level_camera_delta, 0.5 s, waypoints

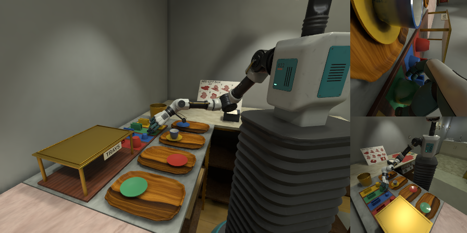R -136 413 952, -68 69 24, -33 -1 -94, 69, tips 15 5 124, 24 88 125, 6 89 126, -10 40 65, -21 39 59. Base. Camera 445, 1 32 95, 100 -2 0

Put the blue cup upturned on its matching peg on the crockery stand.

R503469498500500500508t500497500i500504500m500504500r500500500l500500500 B500500500
